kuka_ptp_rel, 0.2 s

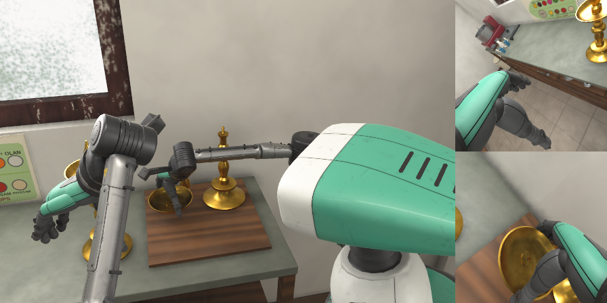R joints 99 55 -78 95 50 -89 79, 637 -317 859, 0 0 -100, 75 -66 0, 96, tips 15 -20 119, 21 117 117, 4 111 123, -13 111 120, -27 104 102. L joints 118 36 -52 100 72 -114 53, 521 133 1138, 0 0 -100, -100 0 0, 96, tips 15 12 123, 21 -106 124, 4 -106 125, -13 -107 122, -28 -104 102. Torso joints 136. Base. Camera 143 514 1568, 31 -81 -50, -94 -35 -1

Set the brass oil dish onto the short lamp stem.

R: PTP_REL {A1 4.33, A2 -1.03, A3 1.80, A4 -1.35, A5 2.49, A6 -4.15, A7 -2.98}
R: SET_thumb({thumb_x -0.2, thumb_y -1.4, thumb_z -0.6})
L: PTP_REL {A1 0.14, A2 -0.09, A3 0.00, A4 -0.18, A5 -0.01, A6 -0.03, A7 -0.09}
